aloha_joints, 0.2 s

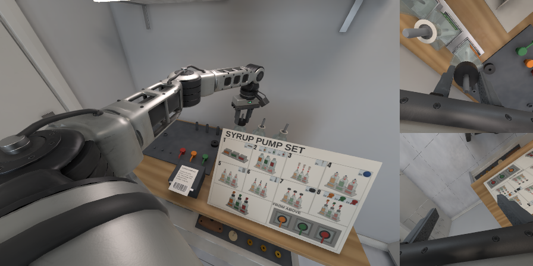R joints -18 131 40 103 -49 94 -145, 370 -284 432, 0 0 -100, 0 100 0, 110. L joints 89 26 -91 41 90 -88 72, 609 283 191, 0 0 -100, -84 54 0, 42. Torso joints 481. Base. Head 44 40. Camera 100 59 544, 55 54 -64, 70 -71 0
[1.547, 0.459, -1.581, 0.715, 1.572, -1.542, 1.253, 0.38, -0.317, 2.291, 0.698, 1.791, -0.847, 1.648, -2.522, 1.00, 0.481, 0.000, 0.000, 0.000, 0.776, 0.690]

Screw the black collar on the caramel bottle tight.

[1.533, 0.459, -1.559, 0.714, 1.552, -1.542, 0.812, 0.33, -0.318, 2.294, 0.698, 1.789, -0.847, 1.648, -2.523, 1.00, 0.480, 0.000, 0.000, 0.000, 0.773, 0.690]
